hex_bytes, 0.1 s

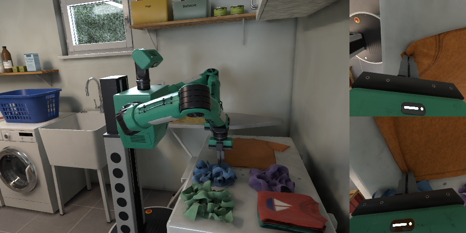R 196 537 1082, 1 100 1, 95 -1 -31, 4. L 208 537 1359, -1 100 0, 95 0 -31, 2. Base. Camera 551, -2 26 97, 100 6 0

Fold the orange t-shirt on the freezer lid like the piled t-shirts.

8018037DB800800800F778018027DB800800800FFF800800800
